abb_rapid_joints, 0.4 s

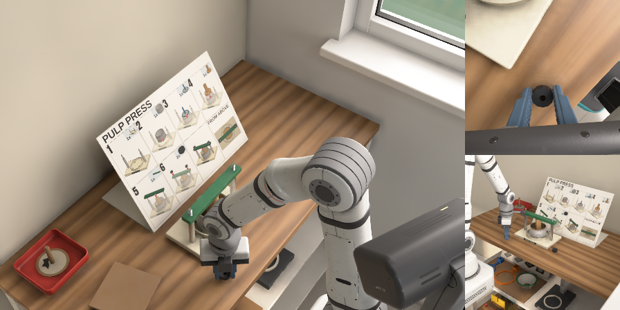R joints -4 8 140 0 32 -126, 378 22 823, -1 0 -100, -76 -65 1, 27. Torso joints 382. Base. Camera -70 598 2061, 40 -54 -74, -80 -60 1
MoveAbsJ [-4.1,8.2,140.2,-0.3,32.1,-126.3], vmax, fine, tool0;
g_MoveTo 26.8;
Set_torso [381.5];
Set_base [0.0,0.0,0.0];

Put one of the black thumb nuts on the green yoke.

MoveAbsJ [-2.6,2.8,130.1,-0.3,47.4,-139.0], vmax, fine, tool0;
g_MoveTo 17.6;
Set_base [0.2,-0.1,0.0];
